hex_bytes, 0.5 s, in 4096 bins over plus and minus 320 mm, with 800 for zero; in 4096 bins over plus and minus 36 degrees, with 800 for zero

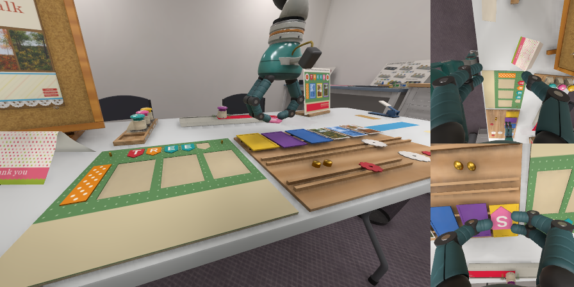R 130 86 323, -1 100 -1, -97 -1 -26, 27, tips 0 -23 129, 12 21 130, -12 21 131. L -361 -115 130, 0 100 0, -25 -1 97, 67, tips 0 43 146, 12 -41 146, -12 -41 146. Base. Head -14 24. Camera 930, 0 41 91, 100 0 0

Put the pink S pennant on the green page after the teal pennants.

67FAED88D800800800CF180080080080080080080080080080080080080080080076F800800800800800800800800800800800800800800
